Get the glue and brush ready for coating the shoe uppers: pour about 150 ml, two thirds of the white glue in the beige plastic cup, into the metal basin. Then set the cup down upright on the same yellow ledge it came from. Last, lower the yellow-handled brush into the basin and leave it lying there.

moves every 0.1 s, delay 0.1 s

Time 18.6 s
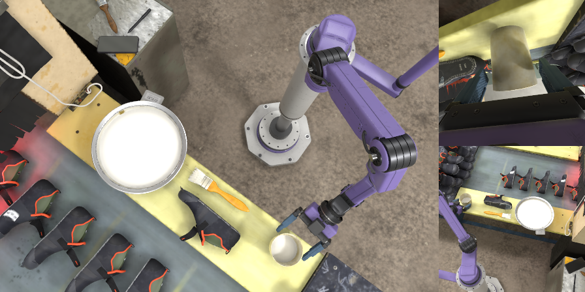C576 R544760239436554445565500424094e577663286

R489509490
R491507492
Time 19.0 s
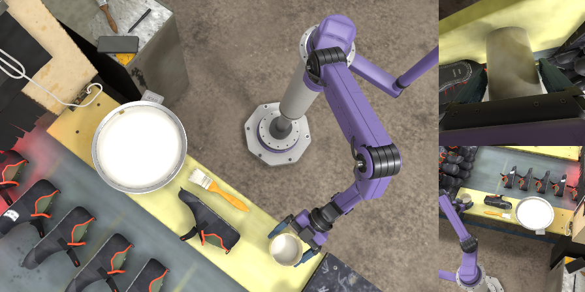C576 R539764235436554445565500424094e572668283

hold
R500500500500499500492
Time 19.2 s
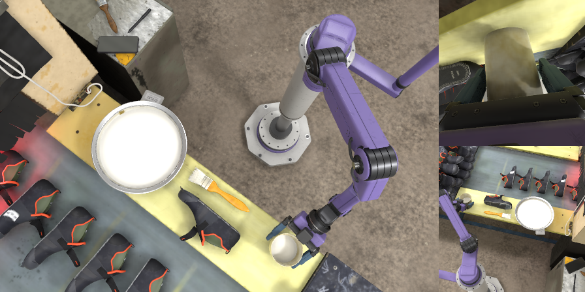C576 R538765234436554445565500424094e572669283

hold
hold
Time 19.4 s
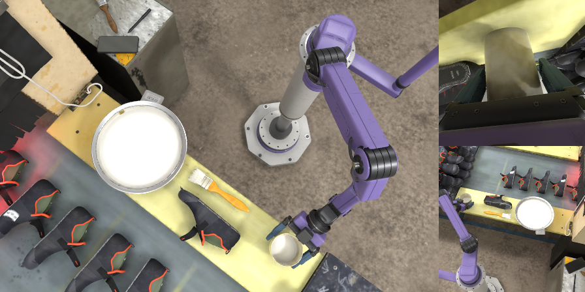C576 R538765234437554445566500425094e571669283

hold
R500500500500500500492
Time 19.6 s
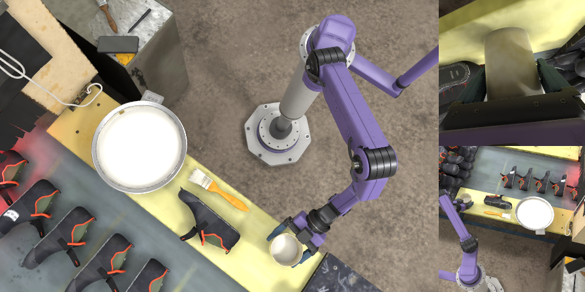C576 R538765234437554445566500425087e571669283

hold
hold
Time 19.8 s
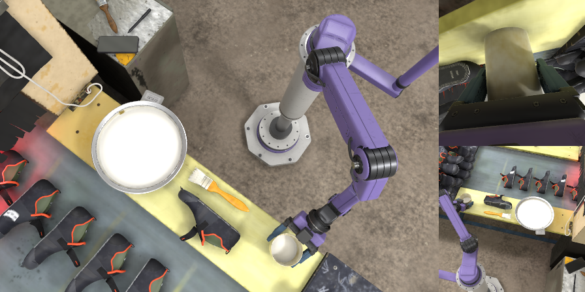C576 R538765234437554445566500425085e571669283

hold
R500491500500500500492
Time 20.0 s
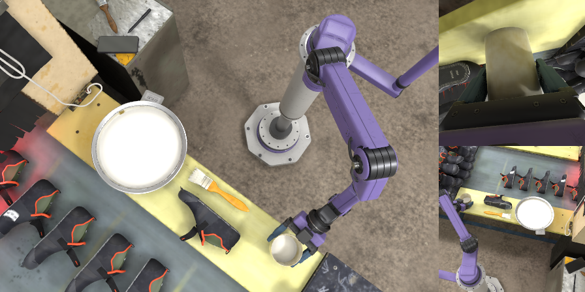C576 R538765234437554445566500425085e571669283

R500480500
R500468500
